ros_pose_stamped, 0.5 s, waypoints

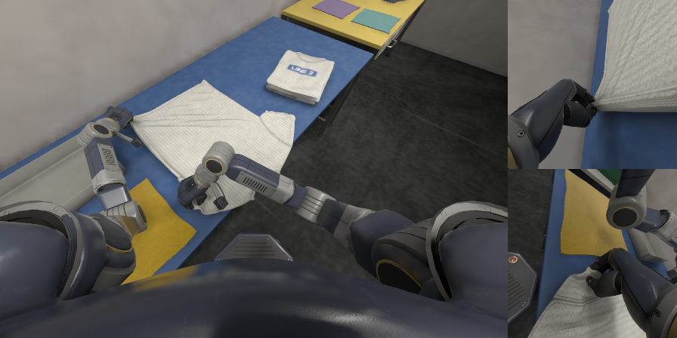R 266 191 32, 0 0 -100, -34 94 1, 0, tips 17 47 121, 22 62 127, 3 58 126, -13 51 122, -28 53 110. L 622 558 37, 39 47 -79, -92 28 -29, 0, tips 15 -50 120, 20 -61 126, 3 -55 124, -13 -51 122, -27 -52 109. Base. Head 0 62. Camera 98 2 602, 47 0 -88, 0 -100 0
right_pose: {position: {x: 0.2663, y: 0.1913, z: 0.0321}, orientation: {x: 0.174, y: -0.985, z: -0.002, w: 0.002}}
right_gripper: {position: 0.0000}
right_thumb: {thumb_x: 0.0170, thumb_y: 0.0465, thumb_z: 0.1209}
right_index: {index_x: 0.0218, index_y: 0.0624, index_z: 0.1269}
right_middle: {middle_x: 0.0030, middle_y: 0.0578, middle_z: 0.1259}
right_ring: {ring_x: -0.0126, ring_y: 0.0515, ring_z: 0.1221}
right_little: {little_x: -0.0277, little_y: 0.0530, little_z: 0.1097}
left_pose: {position: {x: 0.6225, y: 0.5576, z: 0.0366}, orientation: {x: -0.597, y: 0.734, z: 0.062, w: 0.318}}
left_gripper: {position: 0.0000}
left_thumb: {thumb_x: 0.0151, thumb_y: -0.0500, thumb_z: 0.1197}
left_index: {index_x: 0.0203, index_y: -0.0606, index_z: 0.1262}
left_middle: {middle_x: 0.0026, middle_y: -0.0545, middle_z: 0.1245}
left_ring: {ring_x: -0.0128, ring_y: -0.0506, ring_z: 0.1220}
left_little: {little_x: -0.0273, little_y: -0.0518, little_z: 0.1094}
base: {forward: 0.0000, left: 0.0000, turn_left: 0.000}
head: {pan: 0.001, tilt: 1.082}

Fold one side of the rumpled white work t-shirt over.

right_pose: {position: {x: 0.2724, y: 0.1840, z: 0.0517}, orientation: {x: 0.181, y: -0.983, z: -0.029, w: 0.022}}
right_thumb: {thumb_x: 0.0210, thumb_y: 0.0790, thumb_z: 0.0999}
right_index: {index_x: 0.0193, index_y: 0.0319, index_z: 0.1128}
right_middle: {middle_x: 0.0049, middle_y: 0.0445, middle_z: 0.1192}
right_ring: {ring_x: -0.0125, ring_y: 0.0512, ring_z: 0.1220}
right_little: {little_x: -0.0277, little_y: 0.0532, little_z: 0.1097}
left_pose: {position: {x: 0.6320, y: 0.5491, z: 0.0475}, orientation: {x: -0.600, y: 0.730, z: 0.061, w: 0.321}}
left_thumb: {thumb_x: 0.0209, thumb_y: -0.0786, thumb_z: 0.1006}
left_index: {index_x: 0.0198, index_y: -0.0324, index_z: 0.1132}
left_middle: {middle_x: 0.0045, middle_y: -0.0434, middle_z: 0.1186}
left_ring: {ring_x: -0.0128, ring_y: -0.0504, ring_z: 0.1219}
left_little: {little_x: -0.0272, little_y: -0.0518, little_z: 0.1094}
base: {forward: 0.0000, left: -0.0001, turn_left: 0.000}
head: {pan: 0.001, tilt: 1.080}
